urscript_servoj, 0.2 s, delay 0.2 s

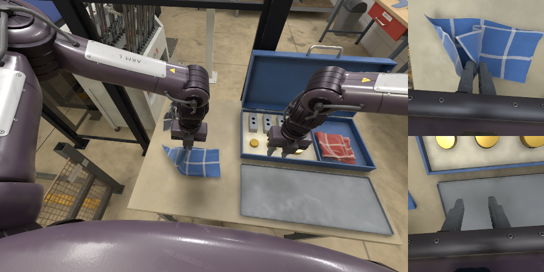R joints 114 45 -127 114 -65 8 -25, 434 -208 132, 0 0 -100, 0 -100 0, 38. L joints 106 21 -119 104 -71 8 -3, 435 106 114, -1 13 -99, 11 -99 -13, 8. Torso joints 769. Base. Head 7 56. Camera 127 8 648, 56 7 -83, 12 -99 0
servoj([1.9963, 0.7796, -2.2202, 1.9897, -1.1387, 0.1365, -0.4287]) # right
rq_move(166) # right
servoj([1.8447, 0.3665, -2.0798, 1.8194, -1.2431, 0.1419, -0.0585]) # left
rq_move(236) # left
set_torso([0.769])
set_base([0.000, 0.000, 0.0000])
set_head([0.1205, 0.9691])

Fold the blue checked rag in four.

servoj([1.9972, 0.7808, -2.2201, 1.9913, -1.1390, 0.1365, -0.4284]) # right
servoj([1.7777, 0.0584, -2.1465, 1.5961, -1.2768, 0.1888, 0.0209]) # left
rq_move(240) # left
set_base([0.000, 0.000, 0.0006])
